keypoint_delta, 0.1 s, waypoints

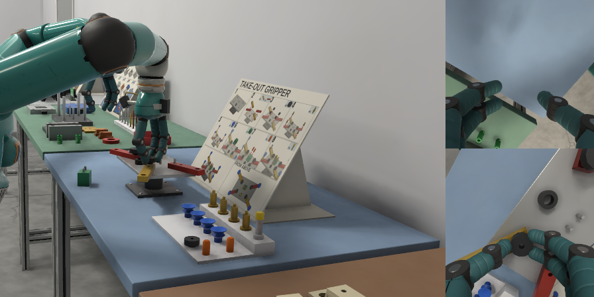R -153 266 1256, 0 100 1, 42 0 91, 18, tips 0 -18 145, 12 17 147, -12 17 146. L -353 212 1670, 0 100 0, -57 0 -82, 41, tips 0 30 145, 12 -29 146, -12 -29 146. Base. Camera 1217, 1 19 98, 100 -5 0

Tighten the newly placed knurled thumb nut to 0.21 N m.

R498499501497500524507500474t500521490i500484494m500484494 L501500499502500505497500497t500500500i500500500m500501500 B501500500
